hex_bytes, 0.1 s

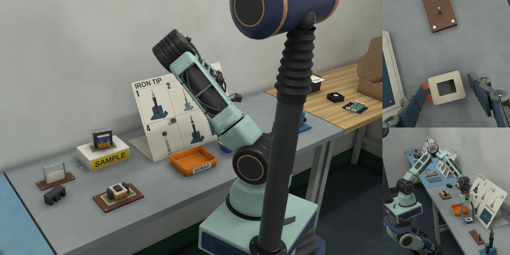R 163 830 1434, 27 95 18, 57 0 -82, 74. Camera 1675, 1 48 88, 100 -3 0

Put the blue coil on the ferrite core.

800800800800800800779
